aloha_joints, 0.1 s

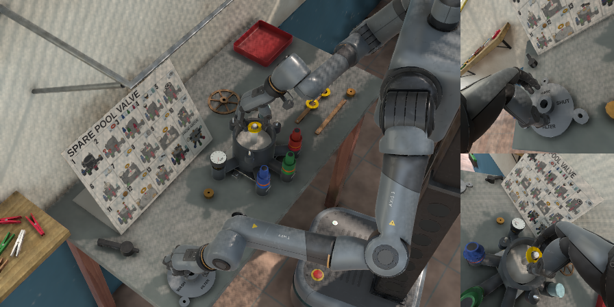R joints 25 18 -62 112 5 -84 61, 439 82 149, -10 6 -99, 96 26 -8, 33, tips 17 19 124, 26 69 125, 6 67 125, -13 40 58. L joints -18 45 3 98 44 -44 4, 452 513 49, 0 -1 -100, -100 -9 0, 62, tips 17 -8 123, 27 -86 125, 6 -86 125, -13 -40 67. Torso joints 770. Camera 127 1063 1407, 22 -55 -80, -93 -37 0
[-0.308, 0.787, 0.061, 1.709, 0.763, -0.769, 0.069, 0.64, 0.017, -0.008, 0.123, 0.027, -0.086, 0.125, 0.006, -0.086, 0.125, -0.013, -0.040, 0.067, 0.436, 0.313, -1.086, 1.959, 0.091, -1.469, 1.059, 0.34, 0.017, 0.019, 0.124, 0.026, 0.069, 0.125, 0.006, 0.067, 0.125, -0.013, 0.040, 0.058, 0.770]

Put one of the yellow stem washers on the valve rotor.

[-0.308, 0.787, 0.061, 1.709, 0.762, -0.769, 0.069, 0.64, 0.017, -0.007, 0.124, 0.027, -0.086, 0.125, 0.006, -0.086, 0.125, -0.013, -0.040, 0.067, 0.449, 0.313, -1.154, 1.956, -0.030, -1.490, 1.086, 0.19, 0.018, 0.027, 0.123, 0.026, 0.065, 0.124, 0.006, 0.063, 0.124, -0.013, 0.041, 0.058, 0.770]
